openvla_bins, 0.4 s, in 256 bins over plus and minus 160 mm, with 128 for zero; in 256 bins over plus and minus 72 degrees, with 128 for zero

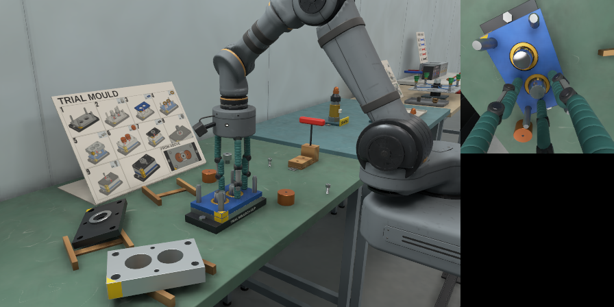R 10 83 919, 1 95 31, -95 -9 31, 50. Base. Camera 411, -1 -95 -30

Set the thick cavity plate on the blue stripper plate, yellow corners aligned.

116 95 98 130 120 135 138 128 128 128
